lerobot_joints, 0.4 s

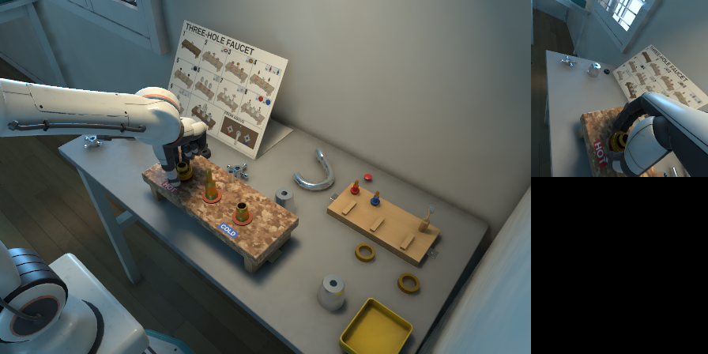R joints -1 -13 135 31 41 -80, 474 112 111, -1 0 -100, 76 65 0, 51, tips 21 30 177, 34 102 178, 9 102 178, -14 58 92, -31 56 82. Torso joints 392. Base. Camera 86 -519 777, 54 47 -70, 66 -76 -1
{"j1.pos": -1.3, "j2.pos": -13.0, "j3.pos": 134.9, "j4.pos": 30.8, "j5.pos": 41.3, "j6.pos": -79.5, "grip.pos": 37, "thumb_x.pos": 21.1, "thumb_y.pos": 30.3, "thumb_z.pos": 177.0, "index_x.pos": 34.1, "index_y.pos": 102.1, "index_z.pos": 177.9, "middle_x.pos": 9.1, "middle_y.pos": 102.4, "middle_z.pos": 177.7, "ring_x.pos": -13.8, "ring_y.pos": 57.9, "ring_z.pos": 91.8, "little_x.pos": -30.8, "little_y.pos": 56.5, "little_z.pos": 82.0, "t1.pos": 392.1, "forward.pos": 0.0, "left.pos": 0.0, "turn_left.pos": 0.0}

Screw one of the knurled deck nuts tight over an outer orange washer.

{"j1.pos": -0.6, "j2.pos": -15.2, "j3.pos": 136.8, "j4.pos": 30.6, "j5.pos": 42.0, "j6.pos": -80.2, "grip.pos": 37, "thumb_x.pos": 21.3, "thumb_y.pos": 30.4, "thumb_z.pos": 177.0, "index_x.pos": 34.1, "index_y.pos": 102.2, "index_z.pos": 177.9, "middle_x.pos": 9.1, "middle_y.pos": 102.3, "middle_z.pos": 177.7, "ring_x.pos": -13.8, "ring_y.pos": 57.0, "ring_z.pos": 93.6, "little_x.pos": -29.9, "little_y.pos": 55.4, "little_z.pos": 84.2, "t1.pos": 392.2, "forward.pos": 0.1, "left.pos": 0.2, "turn_left.pos": 0.0}
